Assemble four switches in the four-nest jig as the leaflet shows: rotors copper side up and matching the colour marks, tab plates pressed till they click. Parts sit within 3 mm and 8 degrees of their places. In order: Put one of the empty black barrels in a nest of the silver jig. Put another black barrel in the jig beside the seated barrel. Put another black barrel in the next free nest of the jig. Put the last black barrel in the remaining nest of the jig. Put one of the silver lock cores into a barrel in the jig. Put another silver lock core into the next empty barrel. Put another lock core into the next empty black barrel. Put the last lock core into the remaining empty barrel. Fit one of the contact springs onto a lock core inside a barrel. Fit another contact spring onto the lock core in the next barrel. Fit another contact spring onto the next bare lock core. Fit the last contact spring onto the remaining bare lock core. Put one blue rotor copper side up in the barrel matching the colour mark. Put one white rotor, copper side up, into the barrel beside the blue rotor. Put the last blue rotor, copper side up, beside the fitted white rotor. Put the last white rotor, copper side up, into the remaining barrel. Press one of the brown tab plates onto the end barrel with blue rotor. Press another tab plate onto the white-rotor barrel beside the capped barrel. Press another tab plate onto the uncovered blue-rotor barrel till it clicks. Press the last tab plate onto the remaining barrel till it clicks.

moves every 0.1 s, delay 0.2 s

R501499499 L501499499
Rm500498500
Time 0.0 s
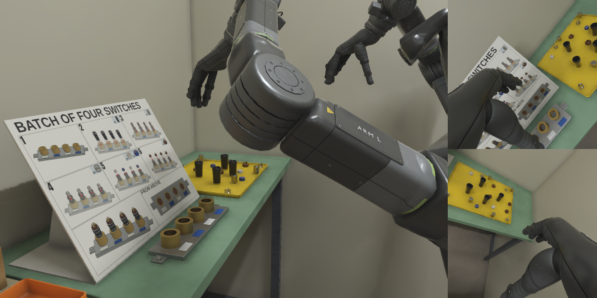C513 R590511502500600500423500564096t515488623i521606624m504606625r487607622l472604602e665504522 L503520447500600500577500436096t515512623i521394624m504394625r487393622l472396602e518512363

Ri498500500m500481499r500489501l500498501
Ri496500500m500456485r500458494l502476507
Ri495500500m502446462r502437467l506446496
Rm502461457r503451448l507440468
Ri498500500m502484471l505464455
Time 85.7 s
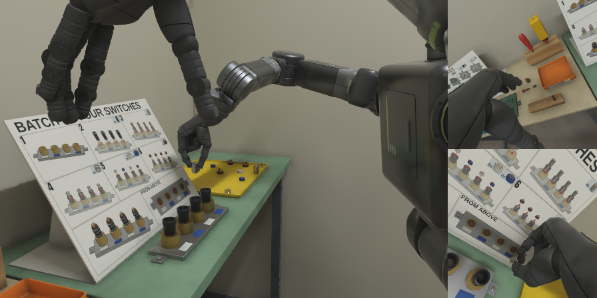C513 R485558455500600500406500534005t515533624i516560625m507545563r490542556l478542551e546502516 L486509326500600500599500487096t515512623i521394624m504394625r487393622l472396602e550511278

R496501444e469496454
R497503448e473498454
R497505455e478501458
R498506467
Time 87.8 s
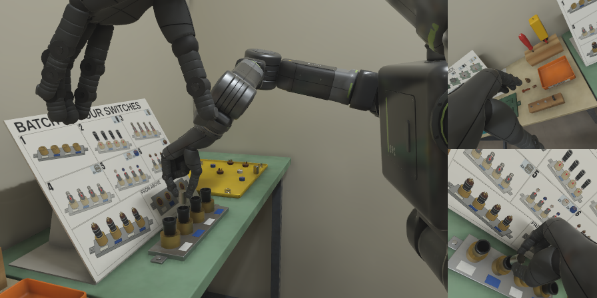C513 R482563422500600500406500534005t515533624i516560625m507545563r490542556l478542551e528503489 L486509326500600500599500487096t515512623i521394624m504394625r487393622l472396602e550511278

R501504501
R502504501
R501504501
R501504501
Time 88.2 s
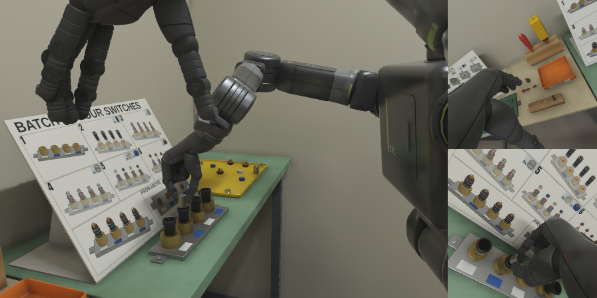C513 R482565422500600500406500534005t516533624i516560625m507545563r490543556l478542551e528504489 L486509326500600500599500487096t515512623i521394624m504394625r487393622l472396602e550511278

R501505501
R501504500
R501503500
hold
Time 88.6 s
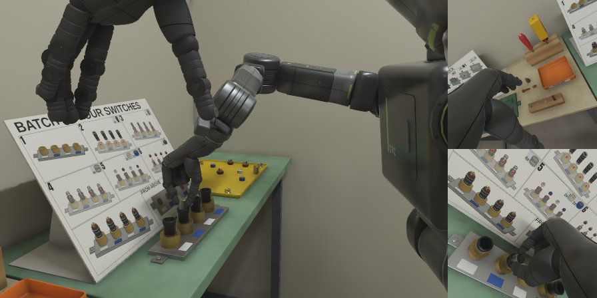C513 R482567422500600500406500534005t516533624i516560625m507545563r490543556l478542551e528505489 L486509326500600500599500487096t515512623i521394624m504394625r487393622l472396602e550511278

hold
Rt501511497i501490497
Rt500505499i500496499
Rt500499500i500501500
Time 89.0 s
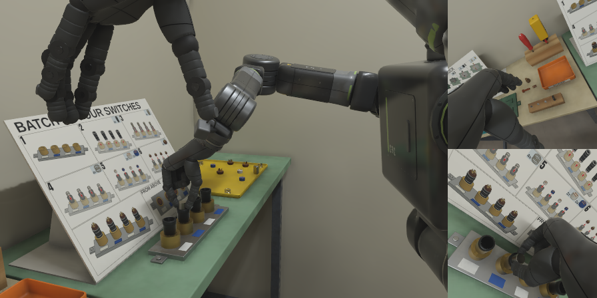C513 R482568422500600500406500534005t516533624i516560625m507545563r490543556l478542551e527506489 L486509326500600500599500487096t515512623i521394624m504394625r487393622l472396602e550511278

hold
Rt500498500i500501500
Rt500498500i500502500
Rt500496500i500505500m500500501r500500501
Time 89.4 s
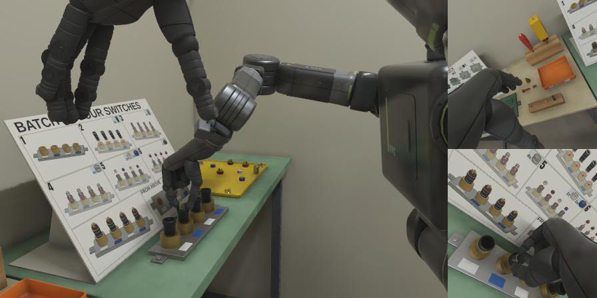C513 R482568422500600500406500534008t516531624i516562625m507545563r490543556l478542551e527506489 L486509326500600500599500487096t515512623i521394624m504394625r487393622l472396602e550511278

Rt500495500i500506500m500500502r500499502l500500503
Rm500499507r500498506l501498505
Rt499497500m500498508r500499504l500499503
R501498501i499501500m500499507r500497504l501498504
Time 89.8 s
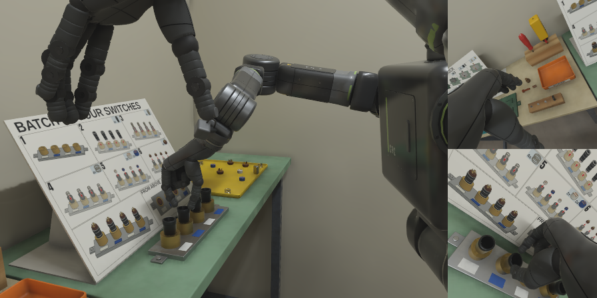C513 R482568422500600500406500534015t516526624i516568625m507545565r490542557l478542553e527506489 L486509326500600500599500487096t515512623i521394624m504394625r487393622l472396602e550511278

R502493502m500500502r500498504
R503486504500501500500m500500502l501499503
R506482513500502500500m500500502l500500502e506488509
R510482523500504500500r500501501e510488518
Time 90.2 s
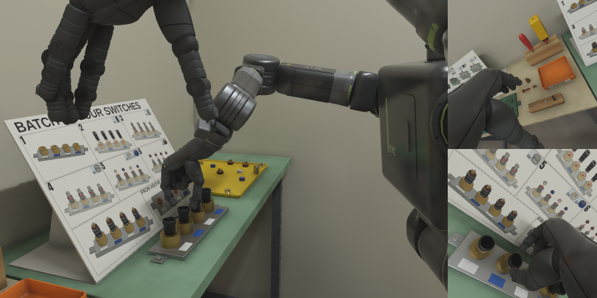C513 R482567422500600500406500534017t515524624i515569625m507543572r490539564l479539558e528505489 L486509326500600500599500487096t515512623i521394624m504394625r487393622l472396602e550511278

R516484536500507500500r500501501e515490528
R520488545500509500500r500501501e519493534
R522492552500510500500e524494539
R523496553500511500500r500500501
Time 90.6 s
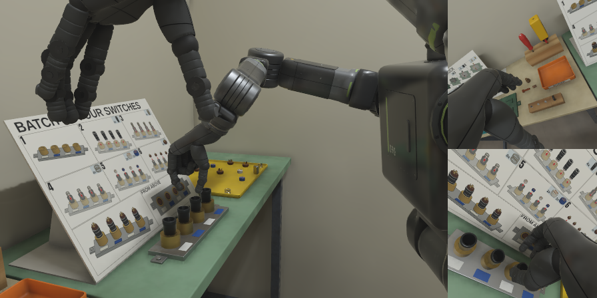C513 R486560432500600500409500541017t515524624i515569625m507543574r490540565l479539559e534500500 L486509326500600500599500487096t515512623i521394624m504394625r487393622l472396602e550511278

R524497554500512500500
R524499554500513500500
R523499554500513499500
R524500554501514499500e535504534
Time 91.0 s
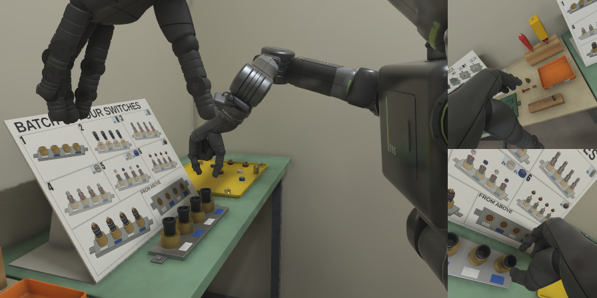C513 R496559453499600500416500554017t515524624i515569625m507543574r490540566l479539559e545501516 L486509326500600500599500487096t515512623i521394624m504394625r487393622l472396602e550511278

R524500553501514499500e537502531
R524499553501514500500e540504530
R523499553500514500500e543508528
R524499554500514500500
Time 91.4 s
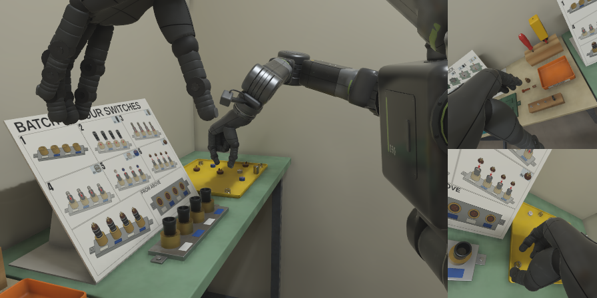C513 R505559474500600500428500569017t515524624i515569625m507543574r490540566l479539559e561503528 L486509326500600500599500487096t515512623i521394624m504394625r487393622l472396602e550511278

R523499553500514500500
R524500553500513500500
R523501554501513500500
R523502554501512499500
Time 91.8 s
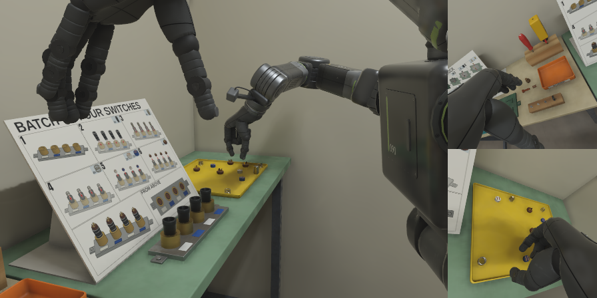C513 R514559495499600499442500582017t515524624i515569625m507543574r490540566l479539559e580508538 L486509326500600500599500487096t515512623i521394624m504394625r487393622l472396602e550511278

R523507552500512499500
R522512550500511500500
R519519543501509500500
R515525533501507500500
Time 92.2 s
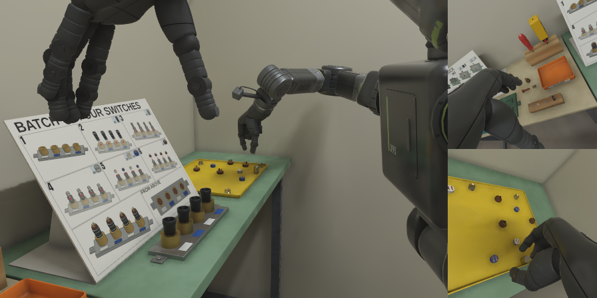C513 R523561516500600499457501590017t515524624i515569625m507543574r490540566l479539559e599515542 L486509326500600500599500487096t515512623i521394624m504394625r487393622l472396602e550511278

R509526520500505500500
R504522510500503500500
R501514503
hold
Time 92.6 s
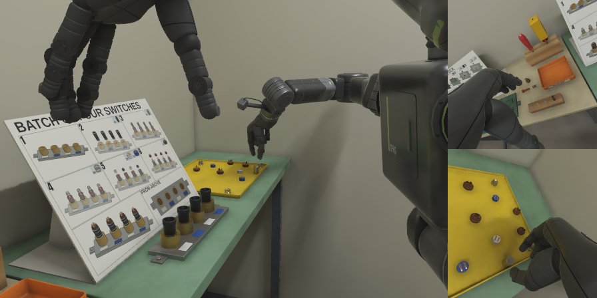C513 R529571528500600499465501594017t515524624i515569625m507543574r490540566l479539559e607519542 L486509326500600500599500487096t515512623i521394624m504394625r487393622l472396602e550511278

hold
hold
hold
hold
R499499499
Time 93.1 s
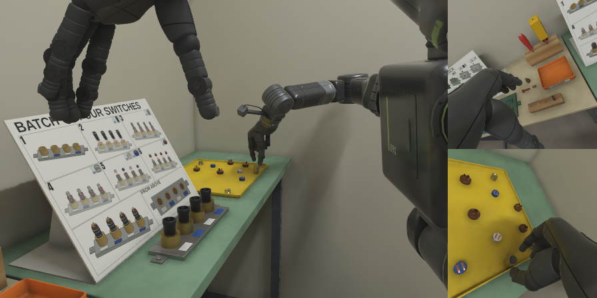C513 R529573528500600500465500594017t515524624i515569625m507543574r490540566l479539559e607519542 L486509326500600500599500487096t515512623i521394624m504394625r487393622l472396602e550511278

hold
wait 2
R499506501
R499512501
R499514501
